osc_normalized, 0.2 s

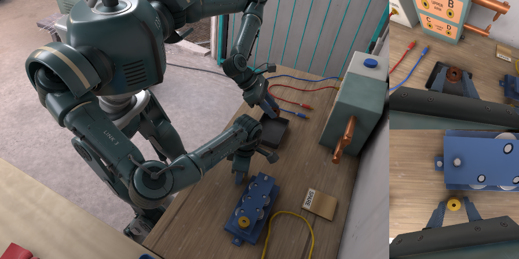R 432 1 15, 0 0 -100, 28 -96 0, 44. L 440 234 110, 69 14 -71, 19 -98 -1, 35. Base. Camera 596 -517 768, -37 59 -72, 86 52 -2

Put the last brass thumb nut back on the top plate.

[-0.001, 0.001, -0.002, 0.000, 0.000, 0.000, 0.90, 0.000, 0.000, 0.000, 0.000, 0.000, 0.000, 1.00, 0.000, 0.000, 0.000]
